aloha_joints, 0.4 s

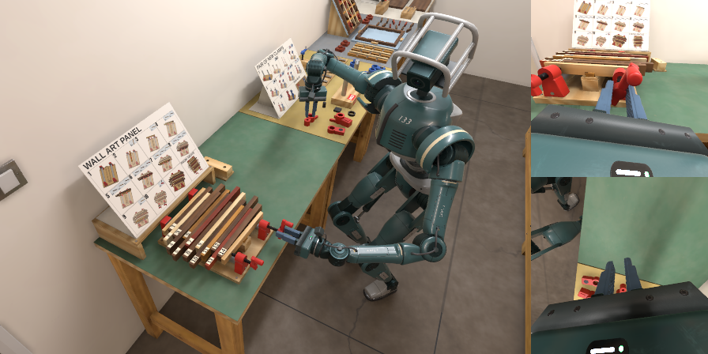R joints 98 69 -74 127 -73 107 -15, 331 -271 223, 0 0 -100, 97 -25 0, 18. L joints 27 38 -31 80 -41 27 -106, 618 192 77, 72 -69 1, -68 -71 -19, 23. Torso joints 319. Base. Camera 907 915 1059, -22 -70 -68, -96 30 1
[0.464, 0.659, -0.545, 1.391, -0.713, 0.470, -1.848, 0.21, 1.719, 1.208, -1.293, 2.221, -1.266, 1.861, -0.255, 0.17, 0.319, 0.000, 0.000, 0.000]

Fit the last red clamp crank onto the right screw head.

[0.441, 0.658, -0.518, 1.410, -0.751, 0.464, -1.934, 0.00, 1.720, 1.207, -1.293, 2.223, -1.265, 1.862, -0.253, 0.17, 0.319, 0.000, 0.000, 0.000]
